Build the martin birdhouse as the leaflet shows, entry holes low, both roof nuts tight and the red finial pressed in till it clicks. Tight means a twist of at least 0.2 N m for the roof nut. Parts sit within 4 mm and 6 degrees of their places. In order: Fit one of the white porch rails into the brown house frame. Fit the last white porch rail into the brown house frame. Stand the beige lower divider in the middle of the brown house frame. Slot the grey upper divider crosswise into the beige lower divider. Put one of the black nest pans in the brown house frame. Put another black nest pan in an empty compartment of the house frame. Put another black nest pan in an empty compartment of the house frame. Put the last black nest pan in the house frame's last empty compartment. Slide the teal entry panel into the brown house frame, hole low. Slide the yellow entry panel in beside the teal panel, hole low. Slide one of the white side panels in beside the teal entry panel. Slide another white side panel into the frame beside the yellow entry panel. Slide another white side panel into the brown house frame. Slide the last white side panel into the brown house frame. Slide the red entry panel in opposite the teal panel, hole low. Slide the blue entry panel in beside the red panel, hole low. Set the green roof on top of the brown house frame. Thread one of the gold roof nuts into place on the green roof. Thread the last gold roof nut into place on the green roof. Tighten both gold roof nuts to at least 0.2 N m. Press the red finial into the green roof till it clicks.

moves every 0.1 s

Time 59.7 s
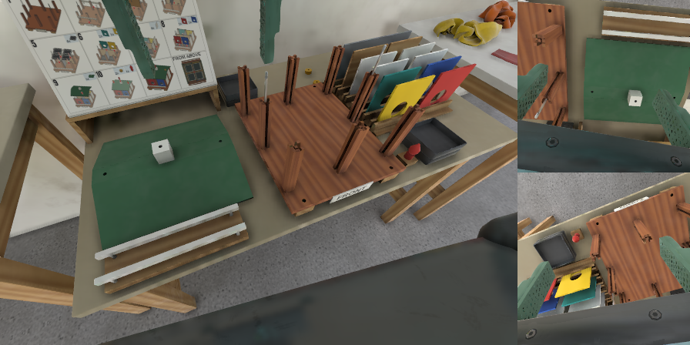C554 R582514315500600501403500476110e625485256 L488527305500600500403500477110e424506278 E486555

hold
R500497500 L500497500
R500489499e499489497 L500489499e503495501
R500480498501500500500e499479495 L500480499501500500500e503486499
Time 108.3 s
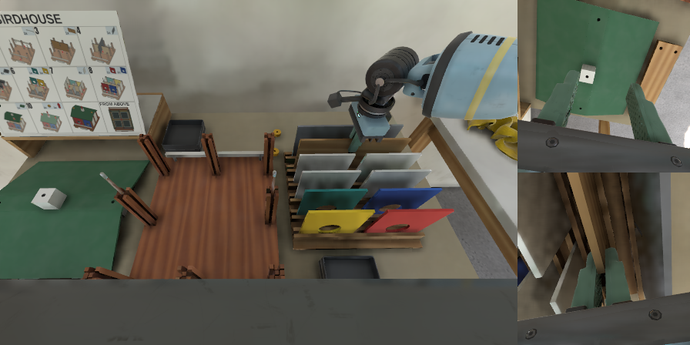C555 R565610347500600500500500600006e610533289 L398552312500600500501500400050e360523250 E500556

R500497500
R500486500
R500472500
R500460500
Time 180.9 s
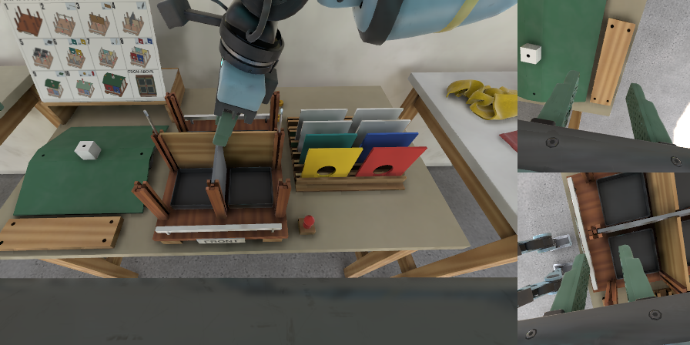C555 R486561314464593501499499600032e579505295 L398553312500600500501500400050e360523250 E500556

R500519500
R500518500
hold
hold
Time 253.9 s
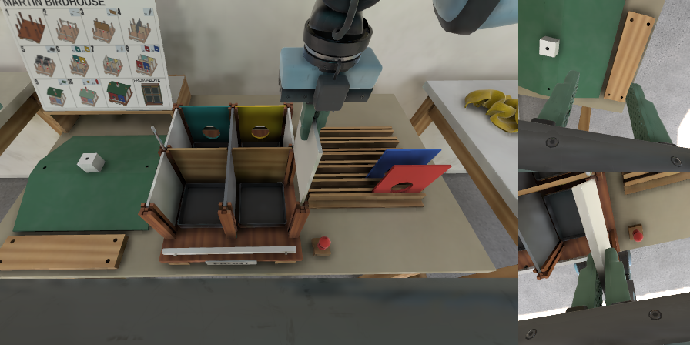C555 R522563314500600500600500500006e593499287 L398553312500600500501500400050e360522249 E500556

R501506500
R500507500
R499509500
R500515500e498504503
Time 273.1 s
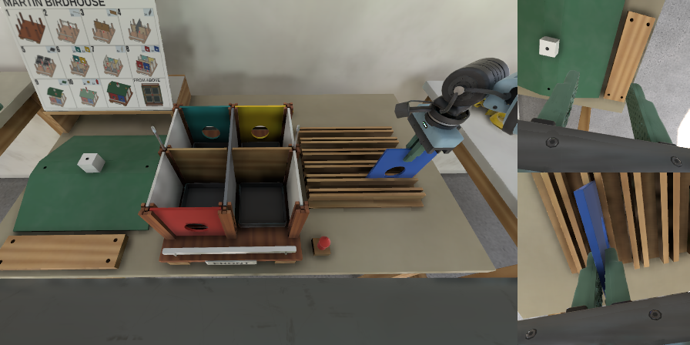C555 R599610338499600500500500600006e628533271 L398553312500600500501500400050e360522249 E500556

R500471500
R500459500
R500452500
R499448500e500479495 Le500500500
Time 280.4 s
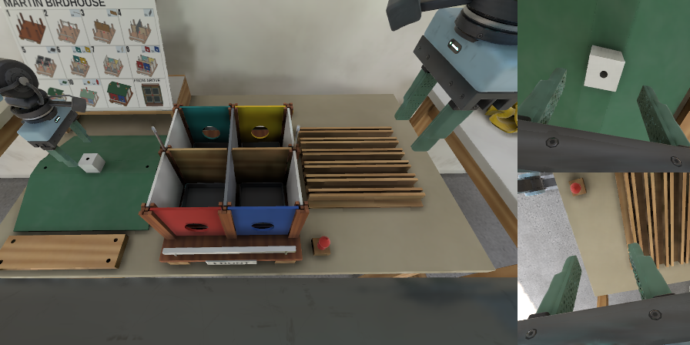C555 R558553306499600499500501600051e624506267 L381611346500600500500500400075e370537272 E500556

R551500510
R551500510
R551500510e518513477
R550499510
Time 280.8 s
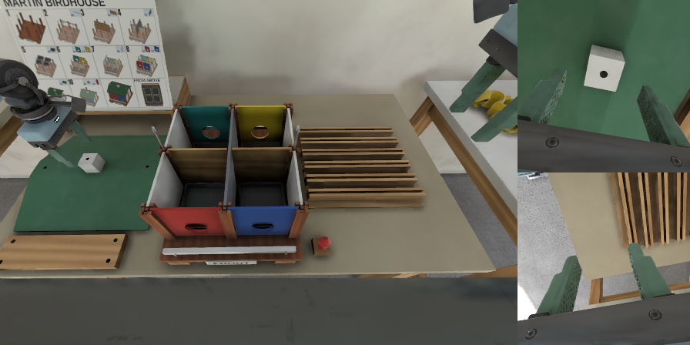C555 R581554309499600499500501600051e634514257 L381611346500600500500500400075e370537271 E500556

R549499509501500499500
R544500508
R535500507500500499500
R523499505
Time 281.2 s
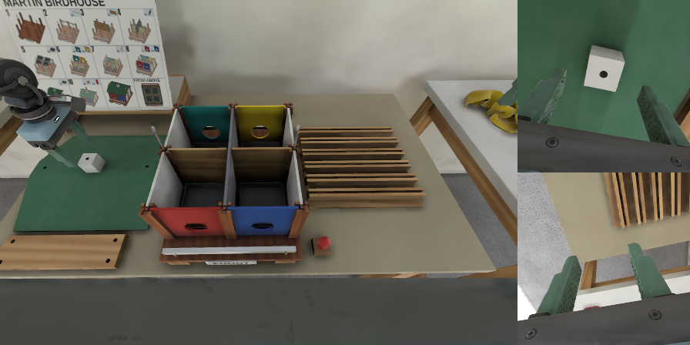C555 R600553312499600500500500600051e638519250 L381611346500600500500500400075e370537271 E500556

R510500503
R502500501
hold
hold
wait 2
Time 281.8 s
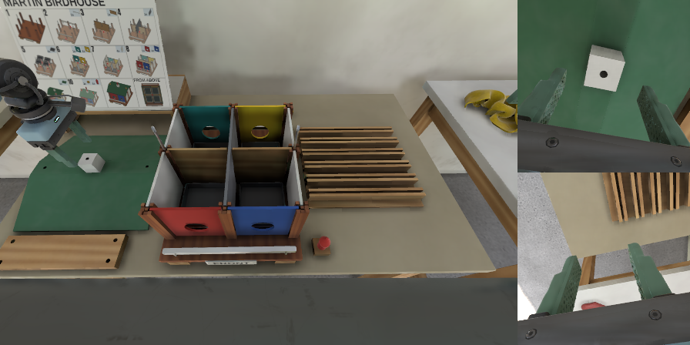C555 R603553313500600500500500600051e639520250 L381611346500600500500500400075e370537271 E500556

R499500500
hold
hold
hold
L500512500
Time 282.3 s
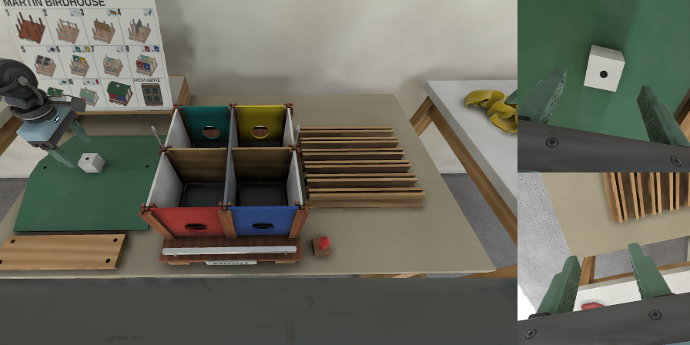C555 R602553313500600500500500600051e639520250 L381611346500600500500500400075e370537271 E500556

L500523500
L500527500
L500524500
L499519499
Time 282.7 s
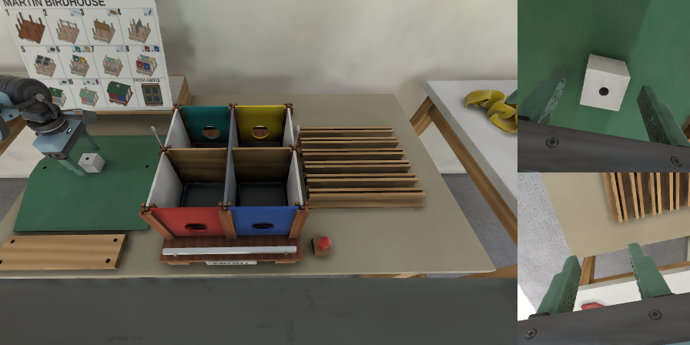C555 R602553313500600500500500600051e639520250 L381621346500600500500500400075e372542273 E500556

L499514500501500499500
L500507500
hold
L500500500
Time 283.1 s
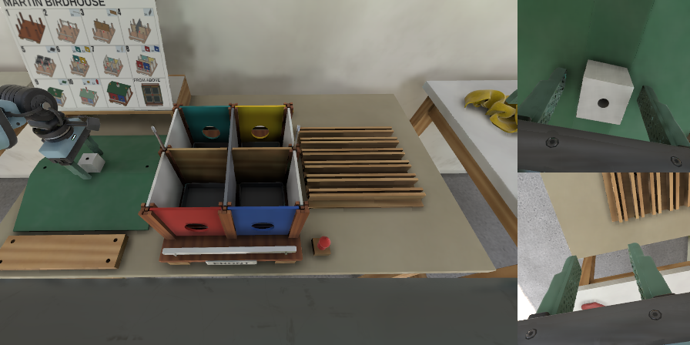C555 R602553313500600500500500600051e639520250 L381625346501600501500501400075e372544273 E500556

L500500500500500501460
L500500500500500500460
L500500500500500500460
L500500500500500500460
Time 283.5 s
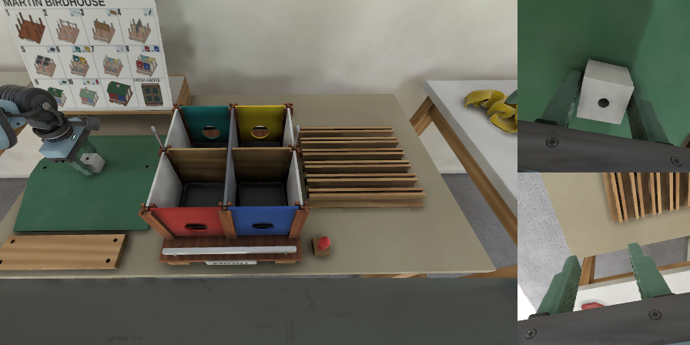C555 R602553313500600500500500600051e639520250 L381625346501600501500501400040e372544273 E500556

L500500500500500500460
hold
L500498500
L500486500
L500471500
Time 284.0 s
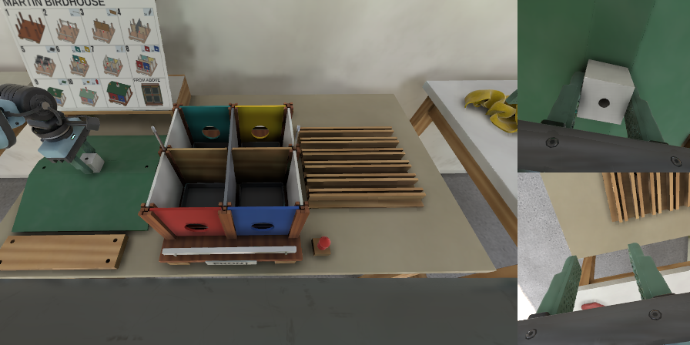C555 R602553313500600500500500600051e639520249 L381623345500600500500500400040e372543273 E500556

L501457501
L501449500e495479494
L500445501e497476496
L500445501
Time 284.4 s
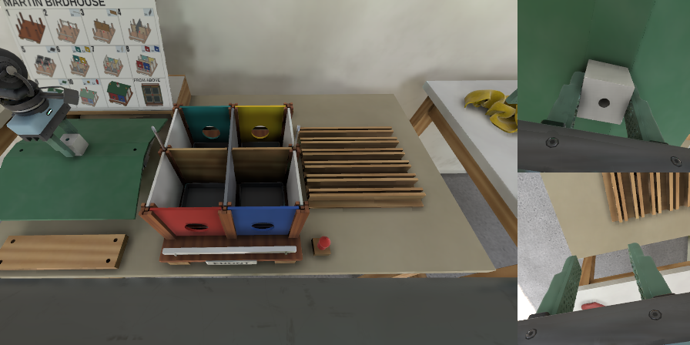C555 R602553313500600500500500600051e639520250 L381603346500600501500501400040e370534270 E500556

L500446501
L501446501
L501446500
L503446500
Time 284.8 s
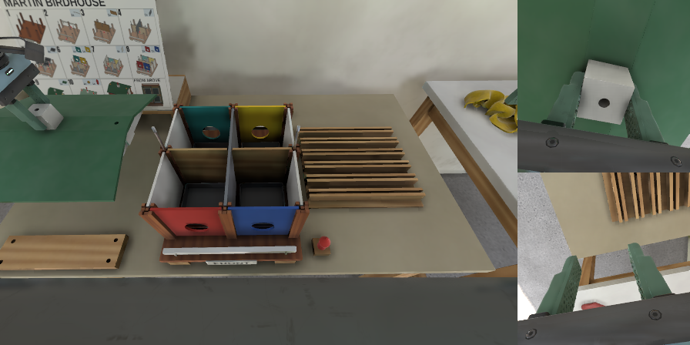C555 R602554313500600500500500600051e639520250 L381580346501600501500501400040e370527269 E500556

L509448500
L519453499e507480502
L533464497e508482504
L544477495e508487505
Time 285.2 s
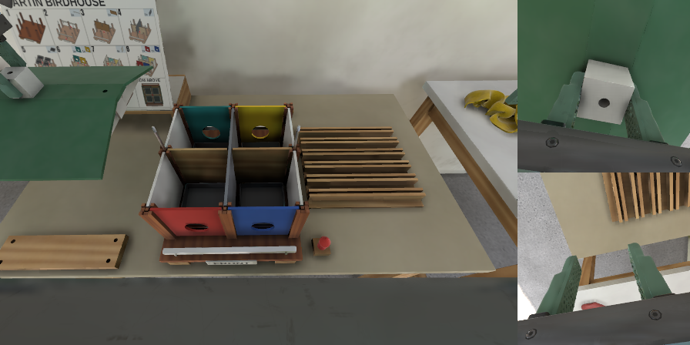C555 R602553313500600500500500600051e639520250 L390560345500600501500501400040e372519270 E500556

L550488494e508492507
L551495494e509493508
L552499494e511495511
L553498494e514493513
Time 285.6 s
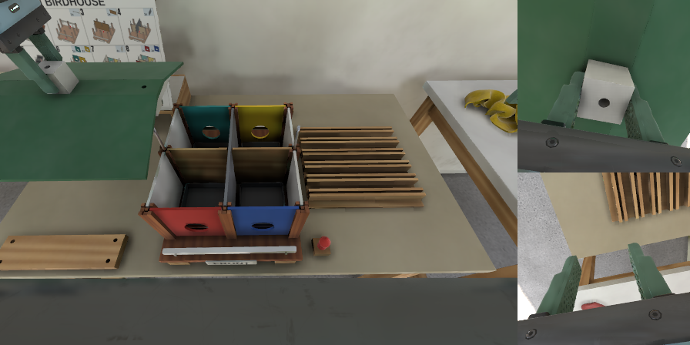C555 R602553313500600500500500600051e639520250 L409557342500600501501501400040e377516274 E500556

L553498494e517492515
L552498494e519491515
L553499494
L553498494
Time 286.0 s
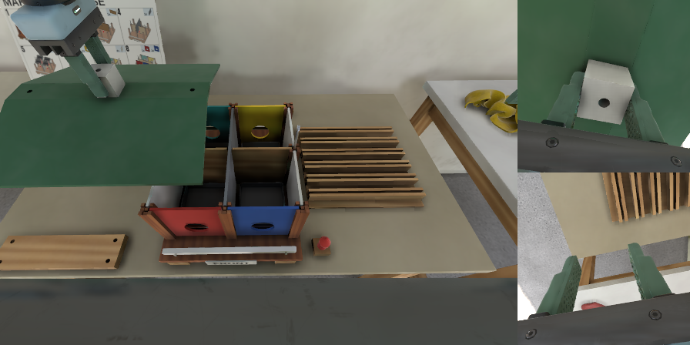C555 R602553313500600500500500600051e639520250 L435557339500600501501501400040e385512280 E500556

L552499494
R500500500 L552498494
L552498494e530492516
L552498494e532492515
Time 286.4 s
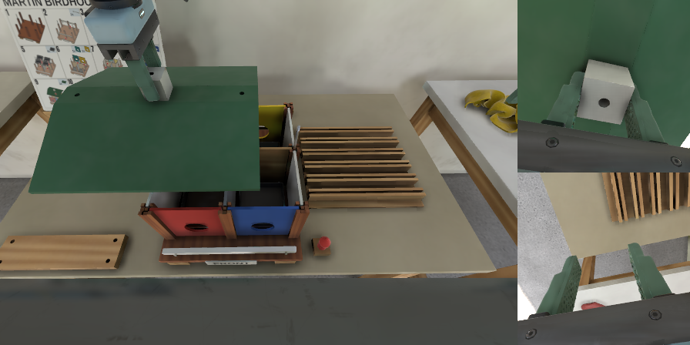C555 R602553313500600500500500600051e639520250 L459557336500600501500501400040e397509288 E500556

L551498494e535491514
L548498494
L541498495
L532498496
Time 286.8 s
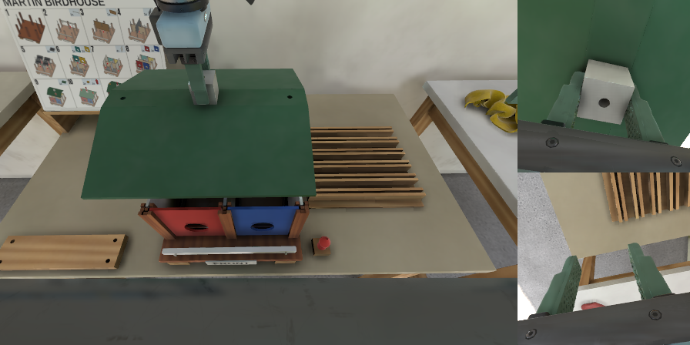C555 R602553313500600500500500600051e638520250 L479557333500600500500500400040e412507294 E500556

L517498498
hold
hold
L499499499
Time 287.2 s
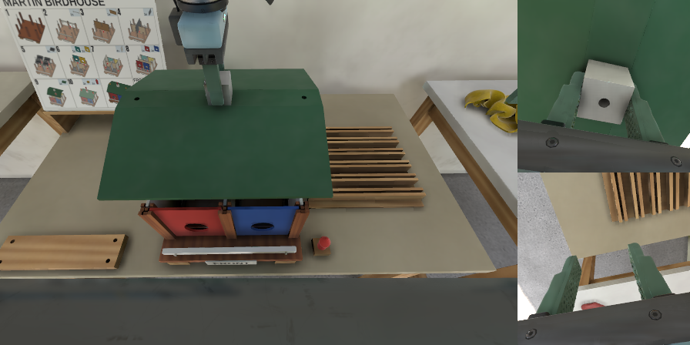C555 R602553313500600500500500600051e639520250 L484557333500600501500501400040e416507295 E500556

hold
L501503500
L500510499
L500517499
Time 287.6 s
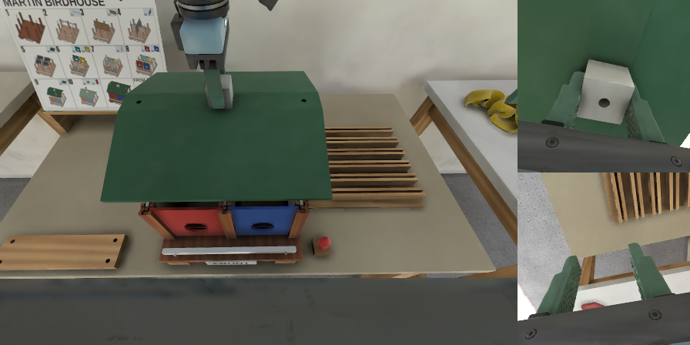C555 R602553313500600500500500600051e639520250 L484559332500600501500501400040e416508295 E500556

L500521499
L500522499
L500519500
L500514500
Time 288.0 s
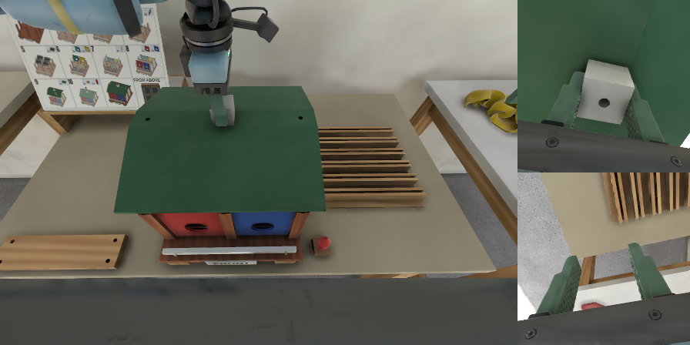C555 R602553313500600500500500600051e639520250 L484569333501600501500501400040e415512297 E500556

L500509499e500503501
L500506500
L500505500
L500505499
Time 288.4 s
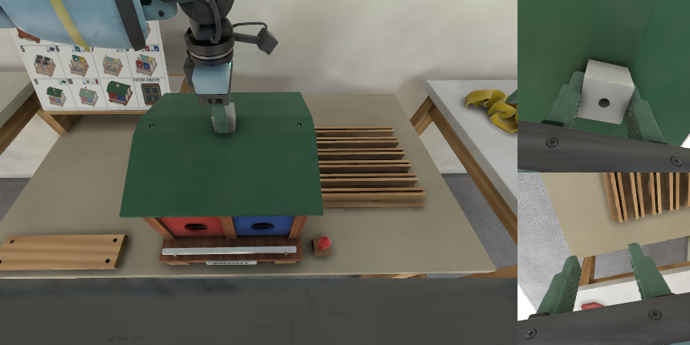C555 R602553313500600500500500600051e639520250 L484573332500600501500501400040e415514297 E500556

L500506500
L500506500
L500506500
L500503500
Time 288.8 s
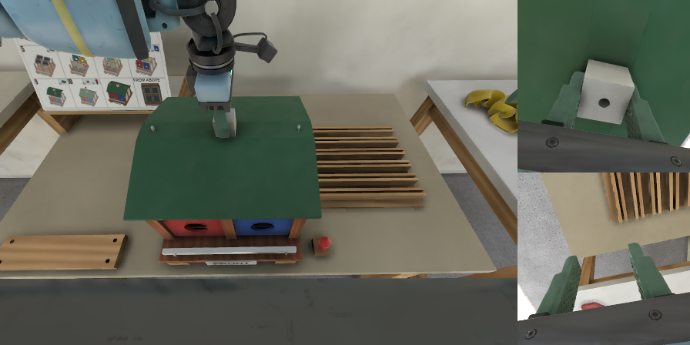C555 R602553313500600500500500600051e639520250 L484576332500600501500501400040e415515298 E500556

hold
L500500499
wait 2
L500501500500500500530
hold
